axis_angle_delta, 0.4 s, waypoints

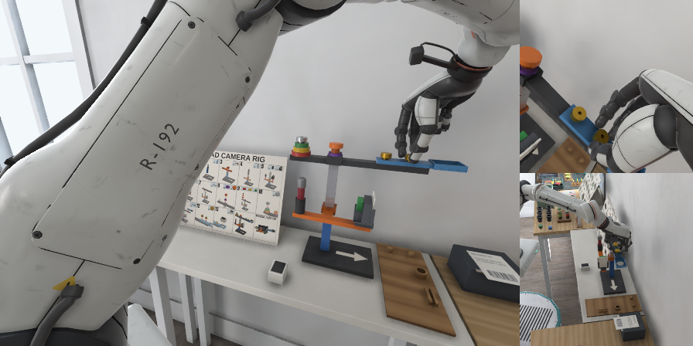R 745 -134 353, 3 2 -100, 83 55 3, 20, tips 27 43 176, 33 88 178, 2 81 178, -14 59 88, -30 57 80. Camera 74 -211 481, 72 62 -31, 65 -76 1

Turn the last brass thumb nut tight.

position: 0.0 0.0 0.0; rotation: 0.07 0.98 -0.18 0.1; gripper: 1.1; thumb: -1.3 0.9 -0.1; index: 0.6 -1.4 -0.1; middle: 1.1 0.4 -0.1; ring: 0.0 0.0 -0.1; little: 0.0 0.0 0.0
